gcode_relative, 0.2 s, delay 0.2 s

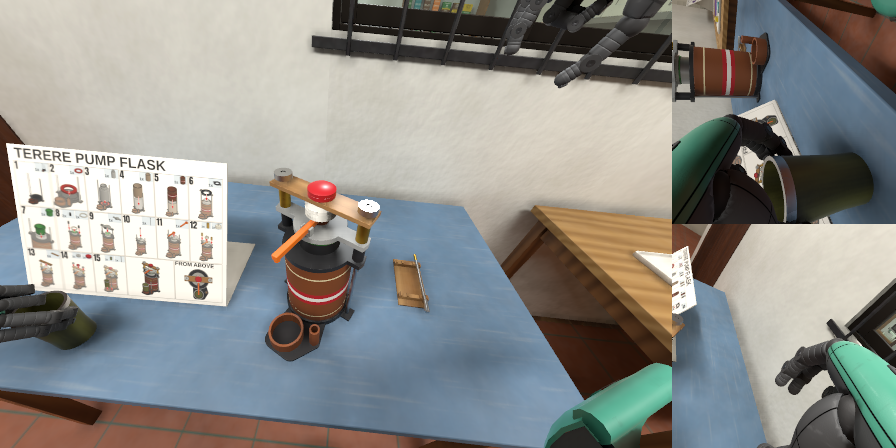R 432 -371 468, 28 20 -94, 77 54 35, 55, tips 15 12 124, 24 81 125, 6 82 125, -10 40 66, -21 39 60. L 510 344 81, 60 -24 -77, 37 93 0, 56, tips 15 -11 124, 24 -82 125, 6 -82 125, -10 -41 62, -21 -39 56. Base. Head -19 27. Camera 190 -29 469, 71 -29 -64, -31 -95 8

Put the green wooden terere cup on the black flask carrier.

T1 G91 G1 X0.0 Y0.0 Z0.0 A0.0 B0.0 C0.0 S54.6
T2 G91 G1 X0.1 Y-0.1 Z19.4 A0.0 B0.0 C0.0 S41.1
T2 M100 (ring) 0.0 0.0 -1.5
T2 M100 (little) -0.3 0.1 -1.0
